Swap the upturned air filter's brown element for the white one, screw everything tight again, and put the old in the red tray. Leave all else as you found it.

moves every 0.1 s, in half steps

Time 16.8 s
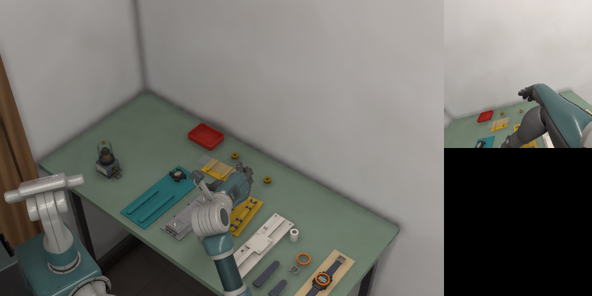C543 R496788531470553579587482545096t515488623i521606624m504606625r487607622l472604602e508833435

R497500501
hold
Ri501500500r500489501l500498501
R496498501i502500500m501500500r500458494l502476507
Ri502500500m502500500r502437467l506446496
Rm502500500r503451448l507440468
Rl505463455
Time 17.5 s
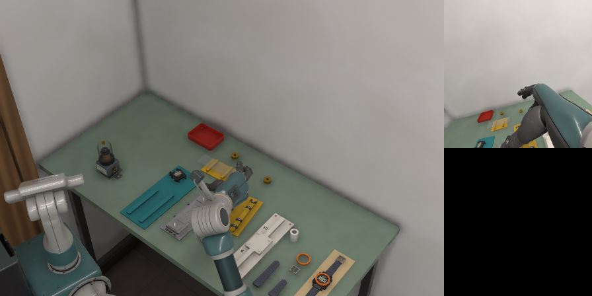C543 R496788531470553579587482545096t515488623i523605624m505606625r489549601l476560605e508833435

Rl501490466
hold
Rr500500498l500502495
Rr500501496l501501497
R497494501r500501496e499496497
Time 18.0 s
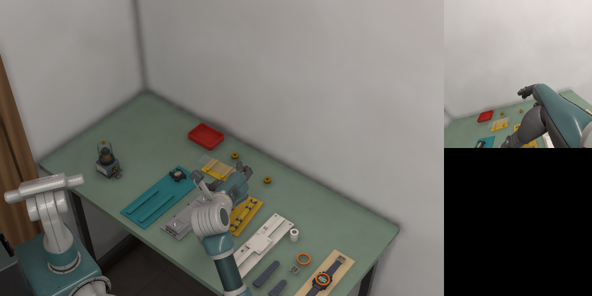C543 R496788531470553579587482545096t515488623i523606624m506606625r490539569l478539561e508833435

R497486501r500500498l500500499e499488497
R496476501r500500499e499480496
R496472499e499474496
R496464499e499468497
R497458501e499462497
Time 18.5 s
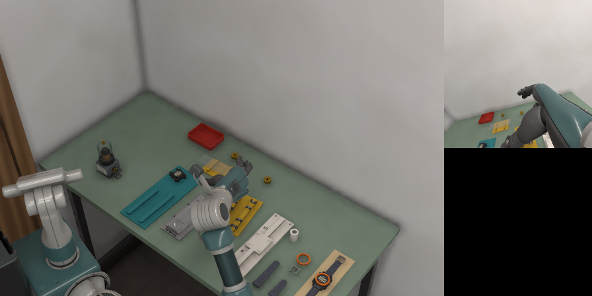C543 R496782531470553579587482545096t515488623i523606624m506606625r490540566l479539560e508827435

R497450501e499454497
R497448501e499450497
R496442499e500446500
R496438501e501444503
R496442501e500446500
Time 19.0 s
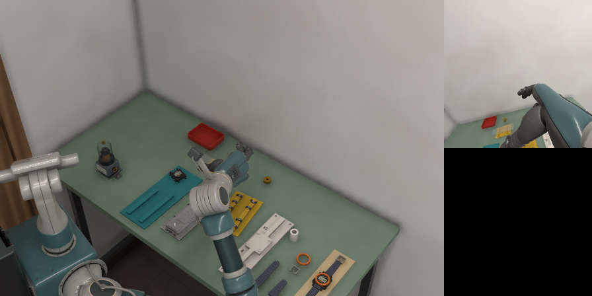C543 R496770531470553579587482546096t515488623i523606624m506606625r490540566l479539560e508814435

R497450501e499452497
R497452501e499454497
R497450501e499454497
R496450501e499454497
R496452501e499454496
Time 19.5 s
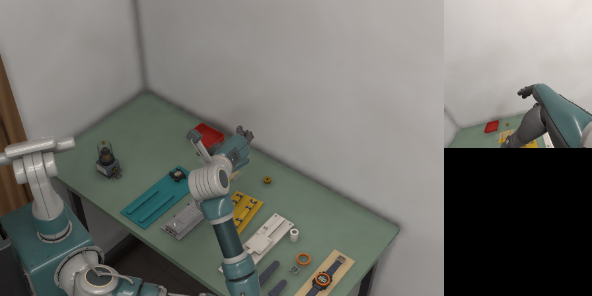C543 R496757531470553579587482545096t515488623i523606624m506606625r490540566l479539560e508801435

R496454499e499458496
R498452499e500458500
R497458501e499460497
R495456502e499458497
R496452501e499454496
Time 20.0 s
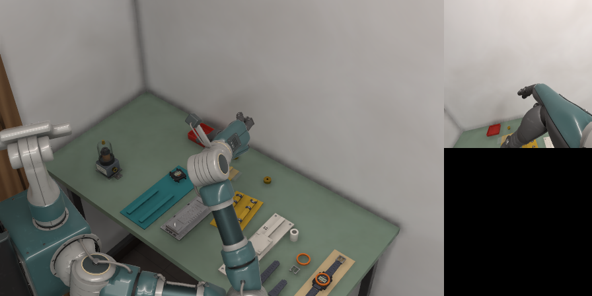C543 R496744531470553579587482545096t515488623i523606624m506606625r490540566l479539560e508790435

R496450499e499454497
R497450501e499454497
R496454501e499456497
R496452501e499454497
R496454501e499456496
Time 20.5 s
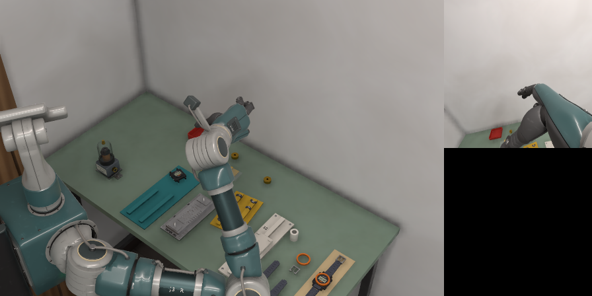C543 R496733531470553579587482546096t515488623i523606624m506606625r490540566l479539560e508778435

R497454501e499458497
R497454501e499458497
R496452501e499454497
R496450501e499454496
R496450501e499454496
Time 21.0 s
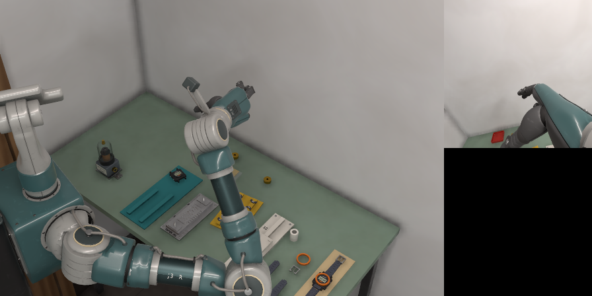C543 R496720531470553579587482545096t515488623i523606624m506606625r490540566l479539560e508766435

R496448501e499452497
R496450501e499454497
R496450501e499454497
R496452501e499454496
R496454501e499458496
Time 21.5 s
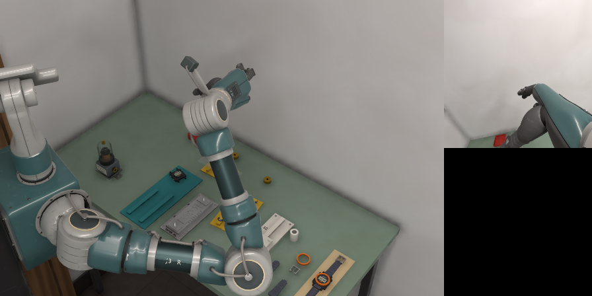C543 R496708531470553579587482546096t515488623i523606624m506606625r490540566l479539560e508754435

R496454501e499456497
R496452501e499456497
R496448501e499452497
R496448501e499452497
R496452501e499454496
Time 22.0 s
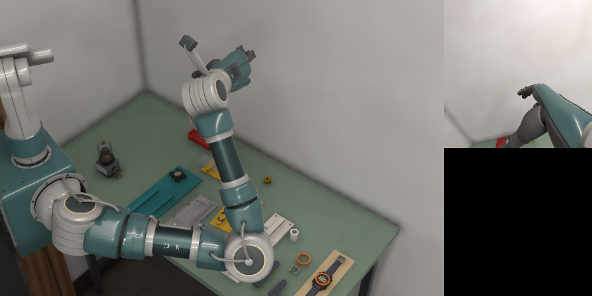C543 R496696531470553579587482545096t515488623i523606624m506606625r490540566l479539560e508742435

R496460501e499462496
R497466501e498470495
R497472501e498474493
R496480501e498482493
R494490500e498490495
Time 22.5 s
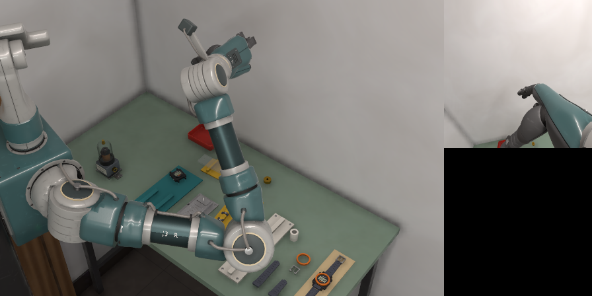C543 R496689531470553579587482545096t515488623i523606624m506606625r490540566l479539560e508733435

R496494501
hold
hold
hold
hold
R496490501
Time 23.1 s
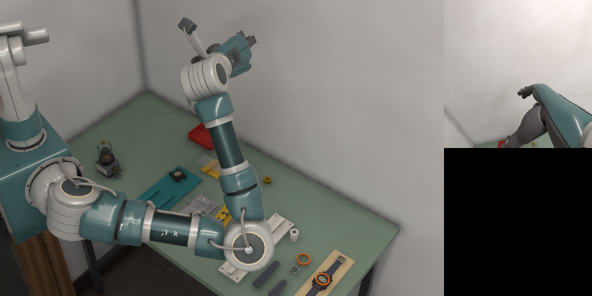C543 R496688531470553579587482545096t515488623i523606624m506606625r490540566l479539560e508733435

R496476501e501480498
R496462501e501466498
R496456501e499460496
R496466501e498468495
R496482501
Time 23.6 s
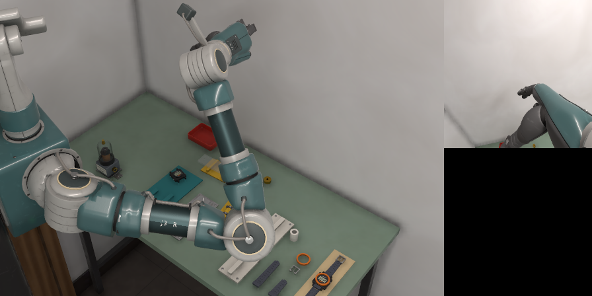C543 R496680531470553579587482546096t515488623i523606624m506606625r490540566l479539560e508725435

hold
hold
hold
hold
E498500
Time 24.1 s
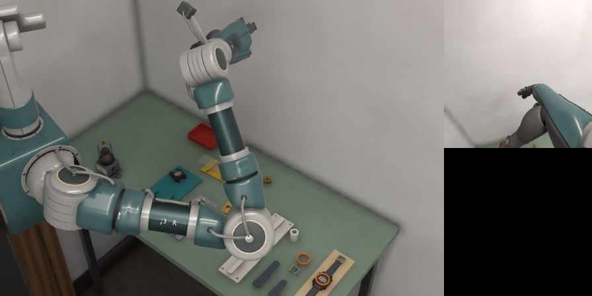C543 R496680531470553579587482545096t515488623i523606624m506606625r490540566l479539560e508725435

E486503
E462508
E430515
E397522
E369528
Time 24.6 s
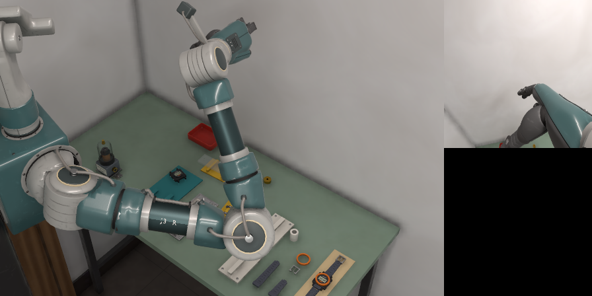C543 R496680531470553579587482545096t515488623i523606624m506606625r490540566l479539560e508725435

E347533
E335536
E331536
E338535
E354531
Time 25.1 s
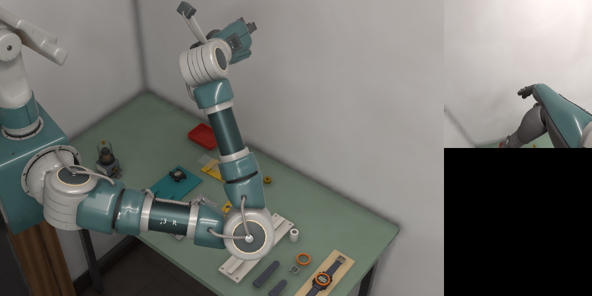C543 R496680531470553579587482545096t515488623i523606624m506606625r490540566l479539560e508725435

E379526
E410519
E445512
hold
hold
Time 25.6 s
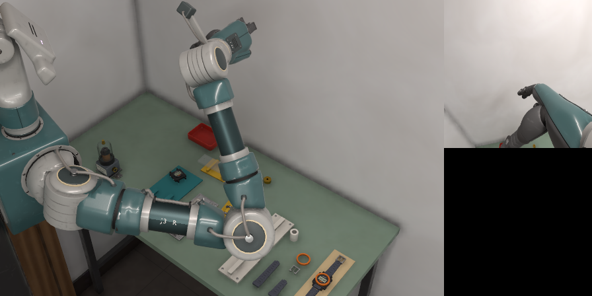C543 R496679531470553579587482545096t515488623i523606624m506606625r490540566l479539560e508725435

hold
hold
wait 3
R495500502499500502500
R491502505501498507500
R486506507505496513500
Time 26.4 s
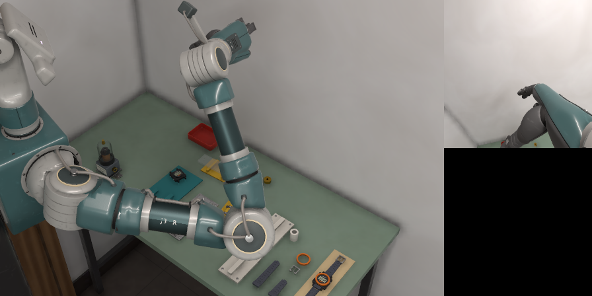C543 R495680531468552579587484546096t515488623i523606624m506606625r490540566l479539560e508725435

R483508510508494523500e496516490
R478510512508492532500e496518490
R473514513509492541500e494524493
R470516515510490548500e493534491
R467514517513488557500e490536487
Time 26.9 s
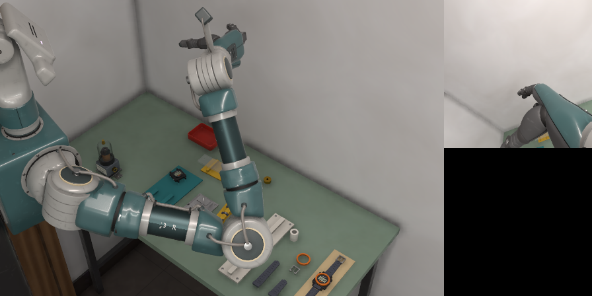C543 R489682534448531580585509552096t515488623i523606624m506606625r490540566l479539560e507730434

R468514515513486568500e488542488
R468514510511486576500e485548489
R470512509509486586500e484550487
R474512506508486594500e481550483
R481510503507486603500e476554484
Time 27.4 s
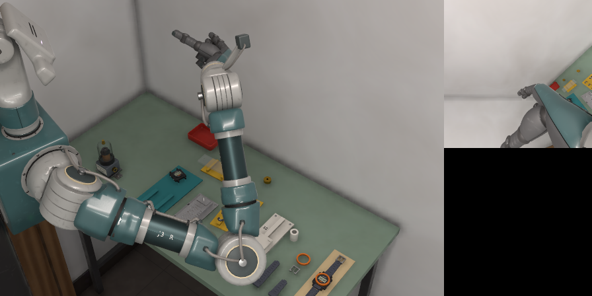C543 R482684537436478574553556563096t515488623i523606624m506606625r490540566l479539560e503741432

R489510500506484611500e472556478
R499512497504484621500e469556476
R510516496499482627500e466556473
R523520492497480631500e461556473
R534528492497478637500e458556471
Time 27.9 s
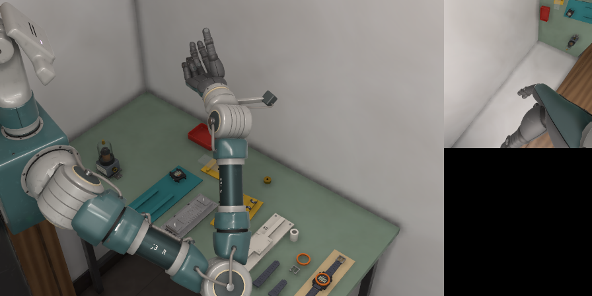C543 R487686535482428567468568566096t515488623i523606624m506606625r490540566l479539560e495754426

R543538490497478642500
R550550489496476646500
R556562486497476646500
R558576485501476648500
R559590483505478649500
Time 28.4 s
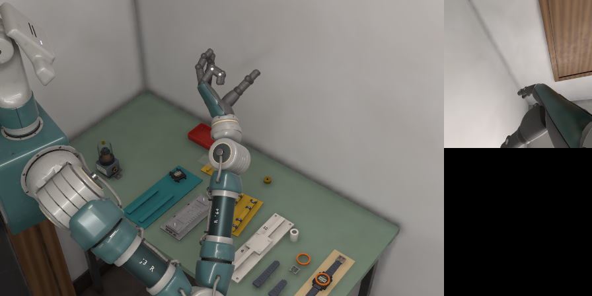C543 R504702532553455572416483551096t515488623i523606624m506606625r490540566l479539560e484766417

R555602482507478650500
R550612478510480647500
R543620475513486644500
R534626471517492641500e438524461
R525630465520498638500e440516457
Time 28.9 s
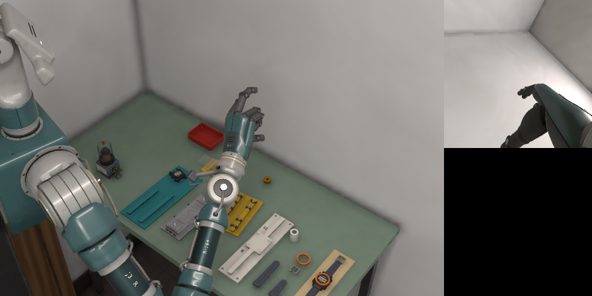C543 R516735525556525579490407536096t515488623i523606624m506606625r490540566l479539560e469774407

R522638457522508633500e435516458
R522648446520522623500e425522467
R519654434513534603500e416526473
R513652423507542587500e409524479
R500646418503544577500e410520482
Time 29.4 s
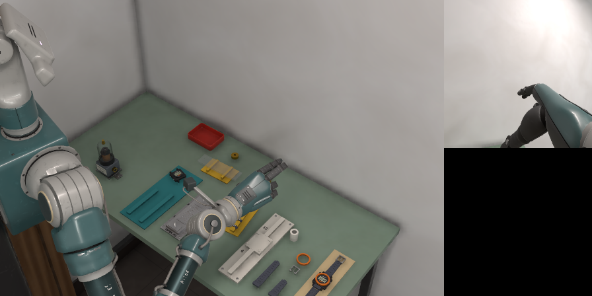C543 R520774509535557574577437512096t515488623i523606624m506606625r490540566l479539560e449779399

R488638415499544569500e414512483
R478628417499542560500e422508485
R471614419497540553500e428502485
R465600423497536549500e436498486
R462586430496532542500e444494489
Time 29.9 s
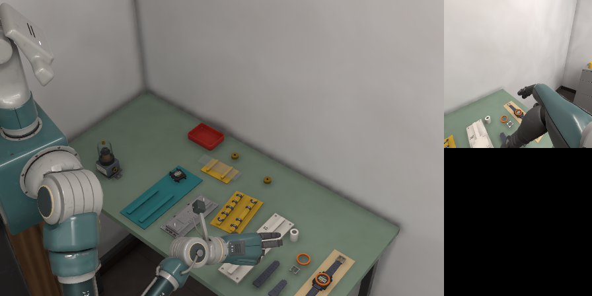C543 R514804488526573563597481482096t515488623i523606624m506606625r490540566l479539560e429781395

R463572439494528534500e452494491
R466558451496524526500e462494493
R472542462498518521500e473496493
R481528473498512514500e483496495
R488514486499506508500e491496496
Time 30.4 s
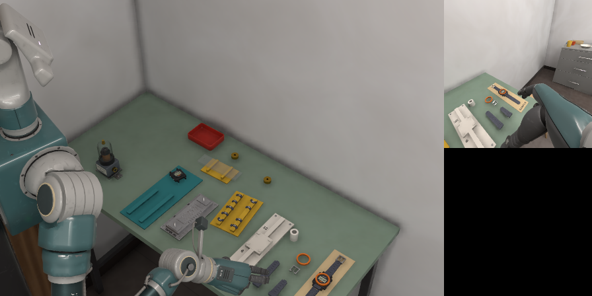C543 R507816476521579558594500466096t515488623i523606624m506606625r490540566l479539560e420780394

R493506495
R497502501
hold
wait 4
R498498504
hold
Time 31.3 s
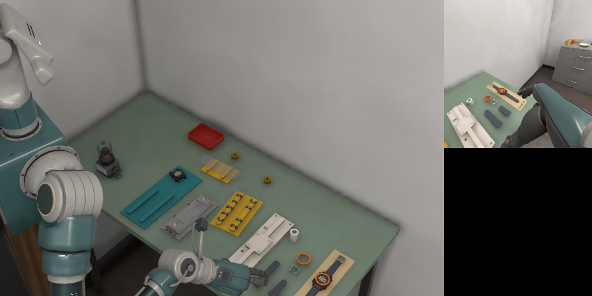C543 R506816476521579557594500466096t515488623i523606624m506606625r490540566l479539560e419780394

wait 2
B500500501
R497500501 B501501506
B502503515
B503506526
B504509536
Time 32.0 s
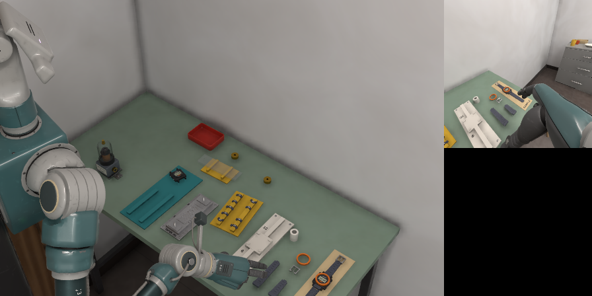C543 R505816483518579558595500470096t515488623i523606624m506606625r490540566l479539560e422780396

B506511546
B507512555
B508514563
B508516570
B509518576
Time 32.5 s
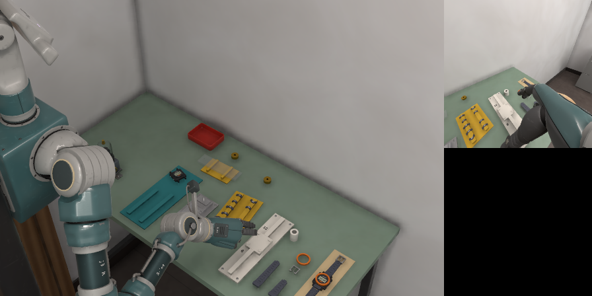C543 R498816516506579561600500491096t515488623i523606624m506606625r490540566l479539560e434780411

B509519581
B510519584
B510520586
B510520587
B510520587
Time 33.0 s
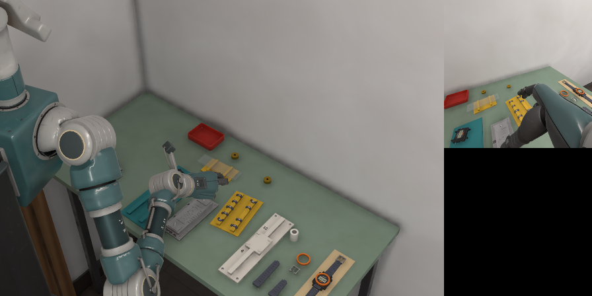C543 R477816557488579560598500520096t515488623i523606624m506606625r490540566l479539560e446780438

B510519586
B510519583
B509518578
B508516572
B508515565
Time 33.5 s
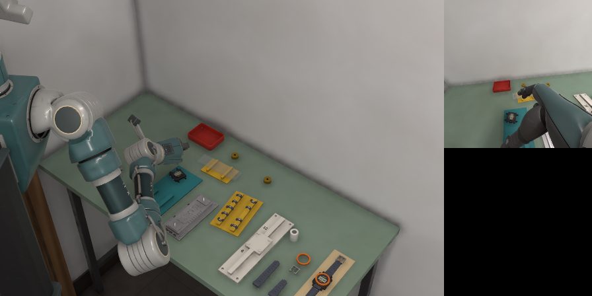C543 R450817586473579555590500544096t515488623i523606624m506606625r490540566l479539560e450780466

B507513558
B506511549
B505509540
B504507529
B503504519
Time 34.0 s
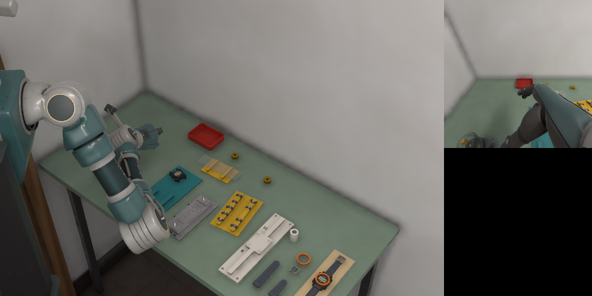C543 R429816600465579549581500558096t515488623i523606624m506606625r490540566l479539560e448780482

B501501509
hold
hold
hold
hold
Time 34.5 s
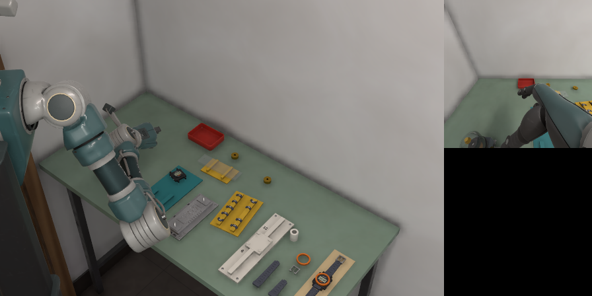C543 R427816601464579549580500559096t515488623i523606624m506606625r490540566l479539560e448780483

hold
hold
hold
R487502505495504497500t500502501i500495501m500498500
R469506510490508492500t500507501i500489501m500492500
R443512519479516488500t500511501i500486501m500488500
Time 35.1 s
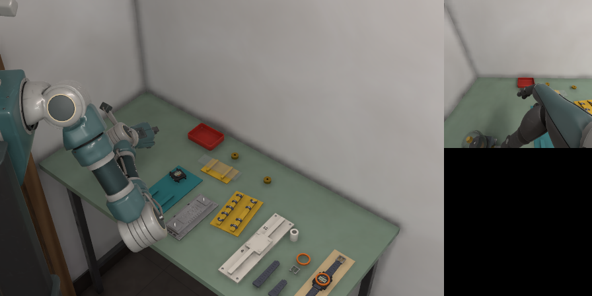C543 R426817602465581548581500558096t515489623i523602625m506605625r490540566l479539560e445783486

R422518527470522483500t500512501i501488500m500488500
R403524537461528479500t500512500i501496500m500488500e383570624
R396530540455532478500t500505500i500496500m500495500e397550654
R407538538454532480500t500505500i500496500m500495500e424526659
R432548529456530482500t500504500i500498500m500498500e434508635
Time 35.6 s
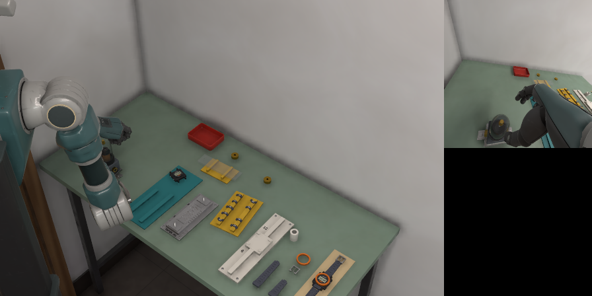C543 R403824610490597524593500536067t515505624i524587626m506588625r490540566l479539560e421796516

R460554516463526487500t500518499i499493500m500492499r500500498l500500498e440500593
R479552506470520491500t500501500i499500500m500499500r499500500l501500500
R492540500479514496500t500497500i500501500r500500501
R498528498486508499500t500493500r500500501l500500501
R498514498494504499500
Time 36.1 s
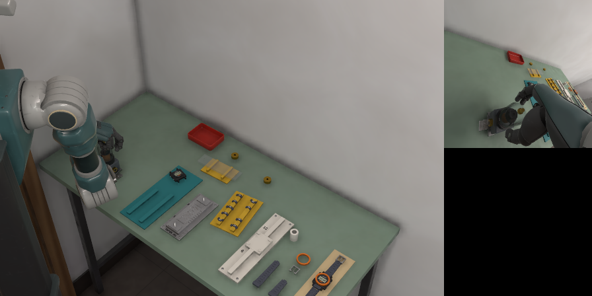C543 R399836612500600501598500521061t515509624i523585626m506586625r490540566l479539560e410796531

hold
hold
hold
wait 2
R502500498
hold
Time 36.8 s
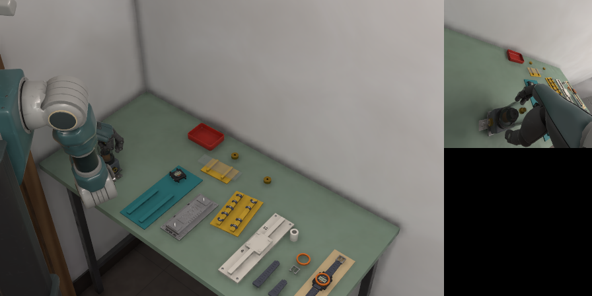C543 R399836612500600500598500520062t515508624i524585626m506586625r490540566l478539560e409796531

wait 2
R498498498t500504500i500498500m500497500
R496498499t500509500i500493500m500492500
Rt500513500i500489500m500488500
R498498498t500511500i500488500m500488500
Rt500501500i500499500m500499500
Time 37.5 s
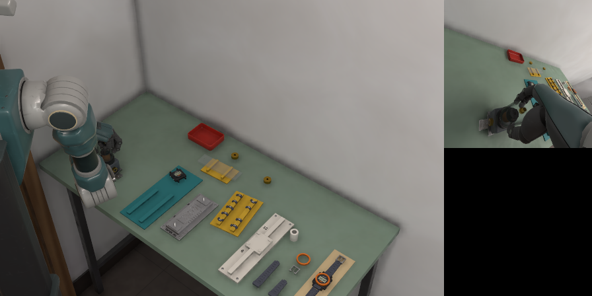C543 R399836612500600500598500520042t515518625i524576626m506574626r490540566l478539560e409796531

Rt501512498i499496499m500497499r500500498l500500498
Rt502526493i499489497m500491496r500500497l501500497
R498498498500496500500t503534490i499484497m500486495r500500497
R500498500500478500500t503532490i499485496r500500497l501501497
R500498500500452500500t503535489i498480496m499483495r500500497
